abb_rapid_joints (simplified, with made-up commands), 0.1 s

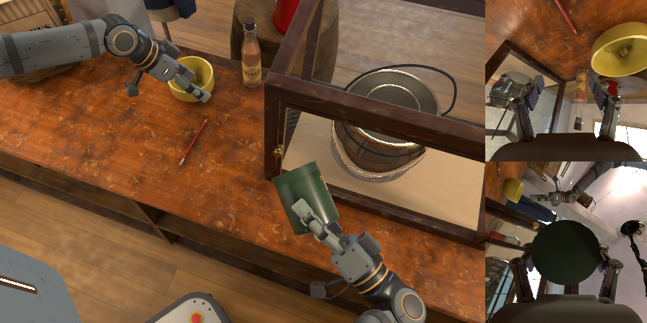R joints 20 -5 52 96 -97 -48, 471 51 246, -11 97 22, -48 -24 84, 82. L joints -19 63 92 78 -42 -9, 474 454 153, 50 -20 -84, 7 98 -19, 81. Torso joints 846. Camera 276 -101 878, 21 40 -89, 83 -56 -5
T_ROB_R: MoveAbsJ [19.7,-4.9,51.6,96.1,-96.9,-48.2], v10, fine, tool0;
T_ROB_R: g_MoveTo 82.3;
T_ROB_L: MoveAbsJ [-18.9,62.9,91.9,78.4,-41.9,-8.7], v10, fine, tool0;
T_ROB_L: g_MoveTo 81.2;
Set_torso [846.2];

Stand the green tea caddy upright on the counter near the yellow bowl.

T_ROB_R: MoveAbsJ [19.6,-4.9,51.9,96.0,-96.8,-48.1], v20, fine, tool0;
T_ROB_R: g_MoveTo 72.8;
T_ROB_L: MoveAbsJ [-19.7,63.7,99.7,81.9,-45.2,0.7], v400, fine, tool0;
T_ROB_L: g_MoveTo 106.0;
